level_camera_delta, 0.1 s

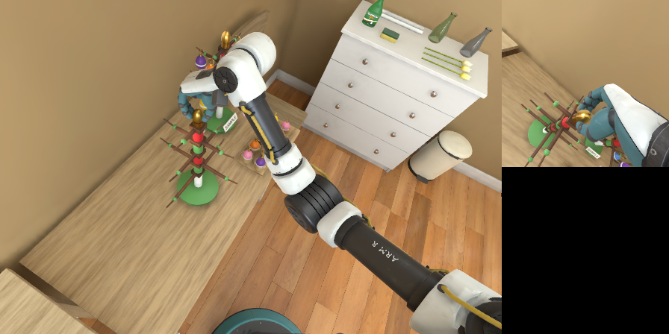R -49 500 447, 0 100 0, -94 1 35, 22, tips 15 28 124, 24 64 125, 6 66 125, -10 40 59, -21 40 54. Base. Camera 904, 14 84 52, 99 -16 0

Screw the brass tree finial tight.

R500500500500558500485t501509498i499493498m500493497r500501498l500500499 B500500500
